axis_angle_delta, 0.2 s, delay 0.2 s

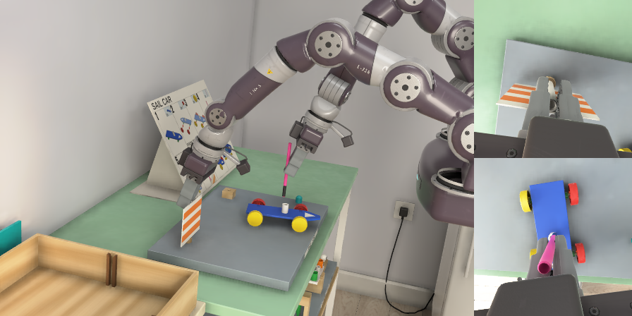R 450 -28 165, 35 8 -93, 23 -97 0, 7. L 633 199 122, 31 1 -95, 2 -100 0, 12. Base. Camera 153 1425 642, 28 -91 -30, -95 -31 9

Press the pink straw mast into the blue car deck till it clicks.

right position: -0.5 0.3 -0.6; rotation: 0.40 0.90 0.18 0.4; gripper: 0.0
left position: 0.1 0.0 -0.1; rotation: -0.49 0.87 -0.11 0.2; gripper: 0.0
base: 0.0 0.0 0.0
